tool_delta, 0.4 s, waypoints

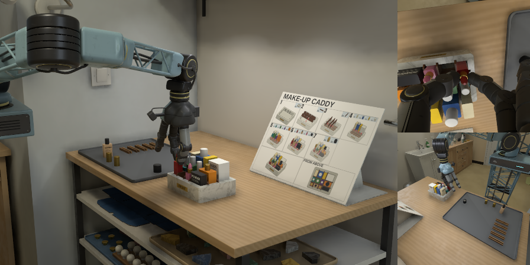R -66 436 1579, -3 100 6, -42 -7 91, 9, tips 0 -18 176, 30 102 174, 0 15 178, -30 101 175. Camera 544, 0 22 97, 100 1 0

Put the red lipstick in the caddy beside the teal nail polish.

R500499509500500500491t500509496i500506496m500486494r500506495
